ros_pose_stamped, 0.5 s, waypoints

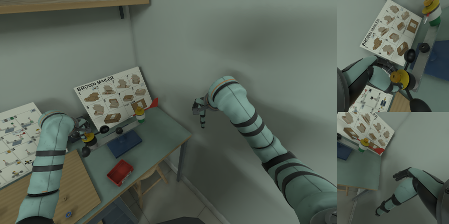R 453 -216 302, -1 0 -100, 100 -2 -1, 81, tips 13 -10 103, 18 89 104, 3 90 105. L 551 269 184, 0 5 -100, -100 -5 0, 32, tips 13 -17 104, 21 -61 105, 5 -61 105. Base. Camera 101 -17 685, 71 -15 -68, -20 -98 1
right_pose: {position: {x: 0.4526, y: -0.2155, z: 0.3021}, orientation: {x: -0.716, y: -0.699, z: 0.000, w: 0.004}}
right_gripper: {position: 0.0806}
right_thumb: {thumb_x: 0.0127, thumb_y: -0.0104, thumb_z: 0.1033}
right_index: {index_x: 0.0178, index_y: 0.0890, index_z: 0.1043}
right_middle: {middle_x: 0.0034, middle_y: 0.0896, middle_z: 0.1053}
left_pose: {position: {x: 0.5510, y: 0.2688, z: 0.1841}, orientation: {x: -0.723, y: 0.690, z: 0.019, w: 0.019}}
left_gripper: {position: 0.0316}
left_thumb: {thumb_x: 0.0132, thumb_y: -0.0171, thumb_z: 0.1044}
left_index: {index_x: 0.0205, index_y: -0.0613, index_z: 0.1051}
left_middle: {middle_x: 0.0054, middle_y: -0.0613, middle_z: 0.1054}
base: {forward: 0.0000, left: 0.0000, turn_left: 0.000}

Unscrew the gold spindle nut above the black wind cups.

right_pose: {position: {x: 0.4525, y: -0.2157, z: 0.3020}, orientation: {x: -0.716, y: -0.699, z: 0.001, w: 0.003}}
right_thumb: {thumb_x: 0.0126, thumb_y: -0.0103, thumb_z: 0.1033}
left_pose: {position: {x: 0.5505, y: 0.2692, z: 0.1839}, orientation: {x: -0.544, y: 0.839, z: 0.002, w: 0.000}}
left_thumb: {thumb_x: 0.0131, thumb_y: -0.0172, thumb_z: 0.1044}
left_index: {index_x: 0.0205, index_y: -0.0611, index_z: 0.1051}
left_middle: {middle_x: 0.0054, middle_y: -0.0611, middle_z: 0.1053}
base: {forward: 0.0001, left: -0.0002, turn_left: 0.000}
